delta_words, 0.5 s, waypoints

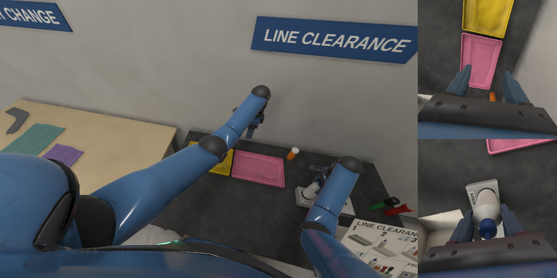R 547 753 289, 1 100 0, 24 0 97, 52. L 210 599 528, 0 100 0, 22 0 98, 62. Base. Camera 1749, 0 78 62, 100 0 0

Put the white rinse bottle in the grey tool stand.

R down 11 tipaway 0 close 4 L right 0 B500500500
